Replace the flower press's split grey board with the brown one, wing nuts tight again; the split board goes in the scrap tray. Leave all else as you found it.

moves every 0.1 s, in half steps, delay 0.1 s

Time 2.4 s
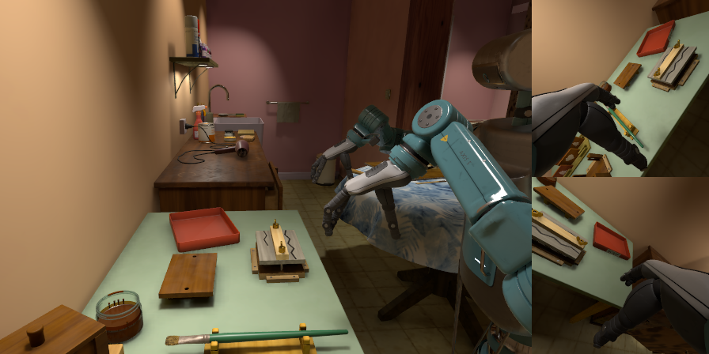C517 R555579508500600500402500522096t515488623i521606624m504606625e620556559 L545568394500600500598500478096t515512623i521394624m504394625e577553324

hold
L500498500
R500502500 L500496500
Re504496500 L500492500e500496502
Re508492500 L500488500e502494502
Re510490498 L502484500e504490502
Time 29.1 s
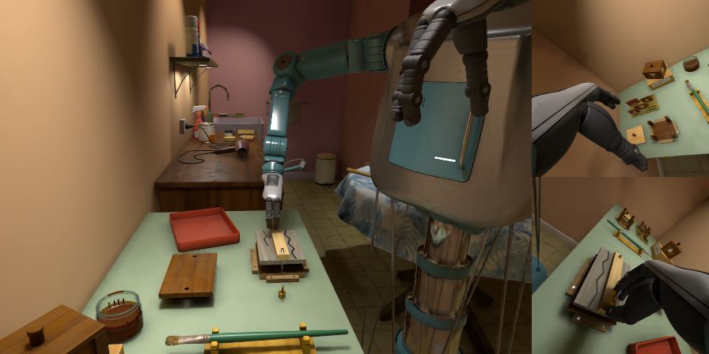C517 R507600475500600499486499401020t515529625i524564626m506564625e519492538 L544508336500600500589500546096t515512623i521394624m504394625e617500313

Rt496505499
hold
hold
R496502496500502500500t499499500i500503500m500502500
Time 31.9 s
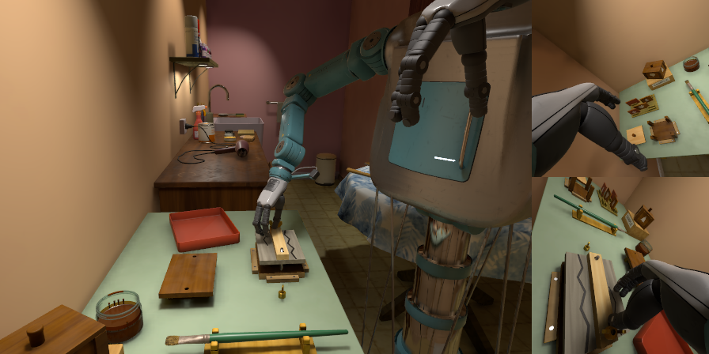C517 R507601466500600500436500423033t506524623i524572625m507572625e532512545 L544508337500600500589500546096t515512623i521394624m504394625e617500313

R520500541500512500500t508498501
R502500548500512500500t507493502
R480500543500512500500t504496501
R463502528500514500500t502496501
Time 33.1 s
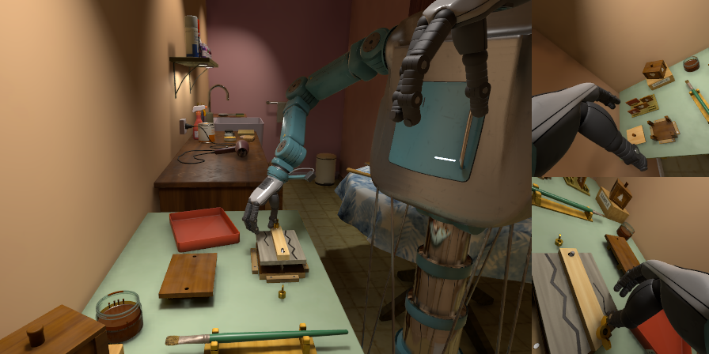C517 R502600467500600500417500445036t514522624i524572625m507572625e533515543 L544508336500600500589500546096t515512623i521394624m504394625e617500313

R541502514500512500500
R530502533500514500500e511488517
R516502545500514500500t501498501
R494500546500514500500
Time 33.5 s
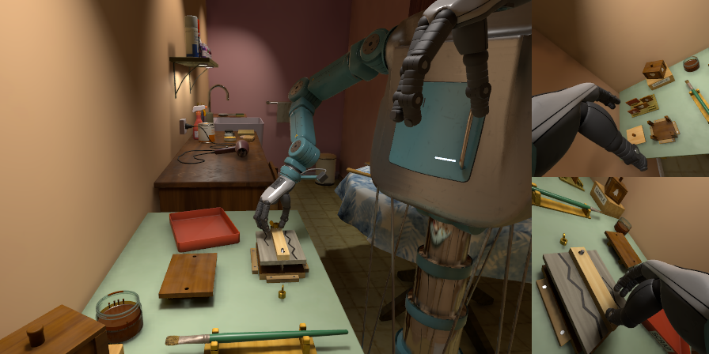C517 R508600472500600499412500453034t516523624i524572625m507572625e536514547 L544508336500600500589500546096t515512623i521394624m504394625e617500313

R476500541500512500500t500498501
R461500526502512500500t499498500
R454500508502512500500t498499500
R459498488500514500500
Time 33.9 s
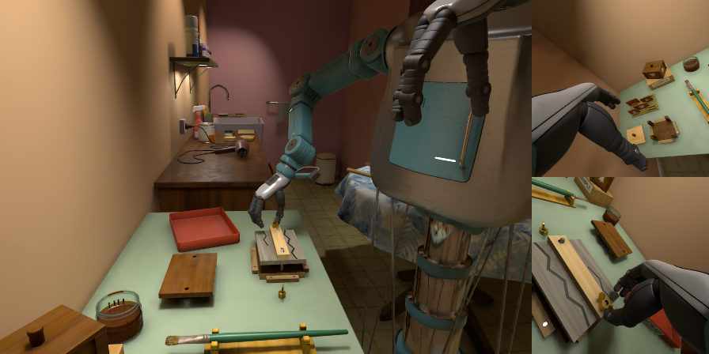C517 R501600478500600500407500463038t516519625i524572625m507572625e536511548 L544508337500600500589500546096t515512623i521394624m504394625e617500313

R469498472500514500500t498502500
R486498461500512502500
R504500458500512502500t500503499
R524500467500512500500
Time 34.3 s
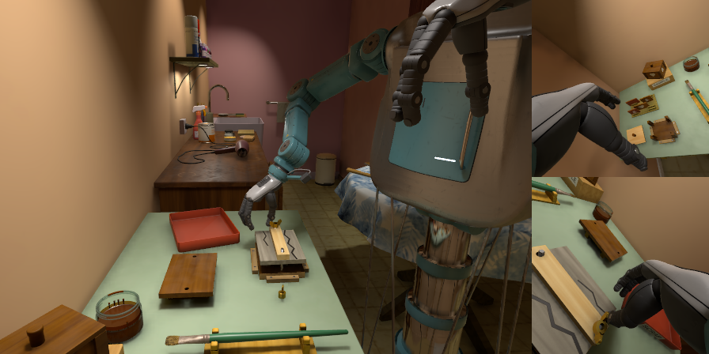C517 R498600471500600500404500470037t513521625i524573625m507572625e534518542 L544508337500600500589500546096t515512623i521394624m504394625e617500313

R537500480500514500500t502502499
R542500500500514500500t502500500
R541502518500512500500
R528502535500512500500t502498501
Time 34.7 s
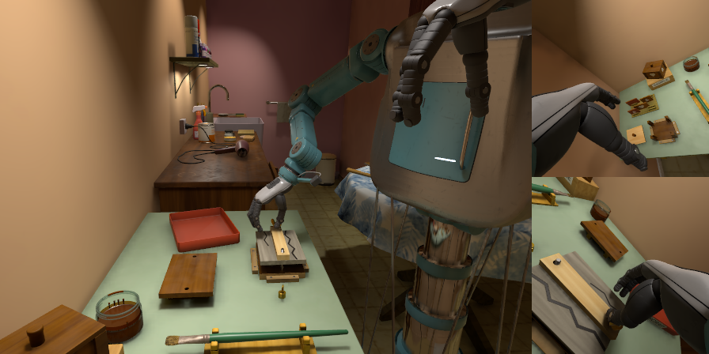C517 R506600470500600500402500480033t515524624i524573625m507572625e536521542 L544508336500600500589500546096t515512623i521394624m504394625e617500313

R510500546500514500500t501497501e505476520
R492500542500514500500
R482500531500512500500t499498500
R483500517500510500500t499500500
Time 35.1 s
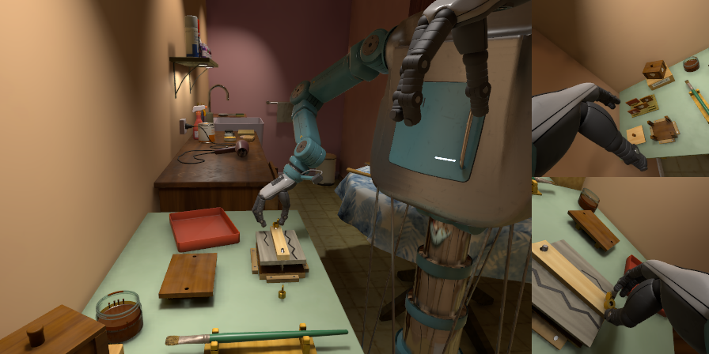C517 R505600479500600500400500490036t516521625i524573625m507572625e537517545 L544508337500600500589500546096t515512623i521394624m504394625e617500313

hold
R498500502
Rt499500500
Rt499501500m500499500
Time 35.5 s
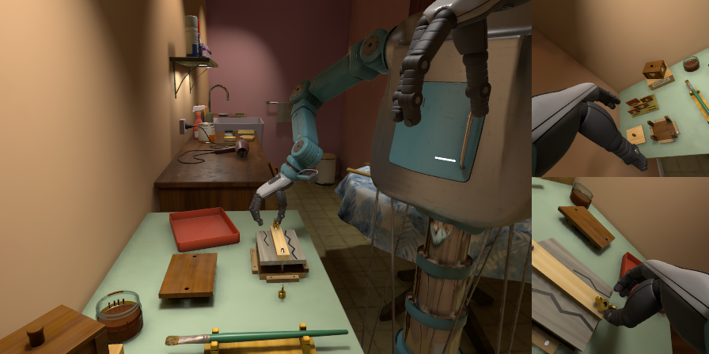C517 R505600479500600500400500492036t515521624i524573625m507572625e537516546 L544508337500600500589500546096t515512623i521394624m504394625e617500313

R502500500500488500500
R502500498500468500500t500505499i500498500m500497499
R504500498500456500500t500503500i500497500m500497500
R504500498500454500500i500499500m500499500
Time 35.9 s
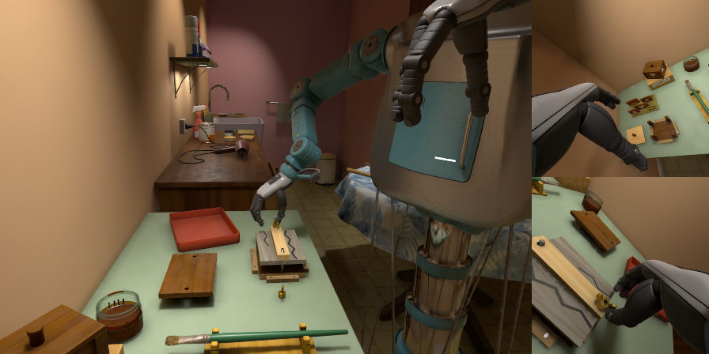C517 R505600479500600500404500473031t515524624i524571625m506570625e537513548 L544508336500600500589500546096t515512623i521394624m504394625e617500313

R512500491500466500500t500505499i500498499m500498499
R525500481500484500500t500501500i500499500m500499500
R527502481t500504499i500497499m500497499
Rt500500501i500499501m500499501
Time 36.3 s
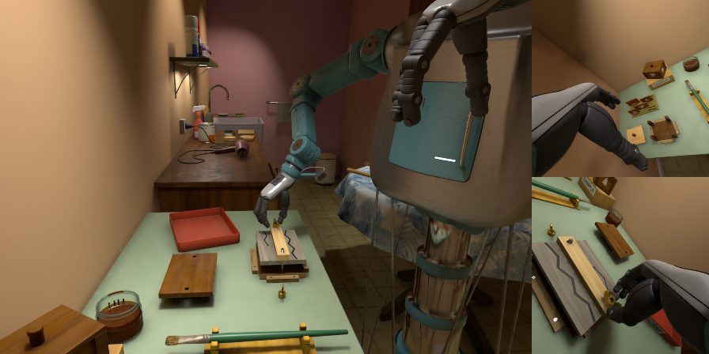C517 R509600476500600500409500458027t515527624i524569625m506568625e537512548 L544508336500600500589500546096t515512623i521394624m504394625e617500313

R502500498t500503500i500496500m500496500
Rm500496501
Rt500504500i500495500m500495500
Ri500496500m500495500
